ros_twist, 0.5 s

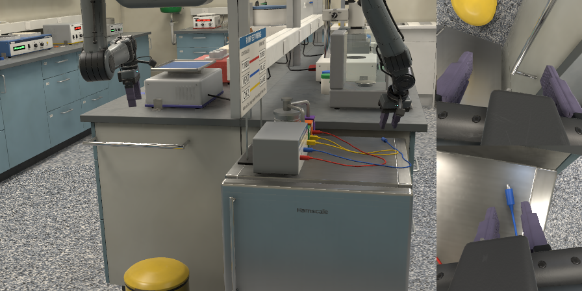R 264 -701 74, 49 12 -87, 23 -97 0, 32. L 317 225 154, 8 -7 -99, 99 8 7, 94. Base. Camera -1777 -414 562, 95 15 -27, 14 -99 -3

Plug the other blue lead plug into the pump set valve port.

right_twist: {linear: {x: 0.031, y: 0.008, z: -0.073}, angular: {x: -0.01, y: 0.01, z: -0.02}}
right_gripper: {position: 0.032}
left_twist: {linear: {x: 0.000, y: 0.000, z: 0.000}, angular: {x: 0.00, y: 0.00, z: 0.00}}
left_gripper: {position: 0.094}
cmd_vel: {linear: {x: 0.000, y: 0.000}, angular: {z: 0.000}}
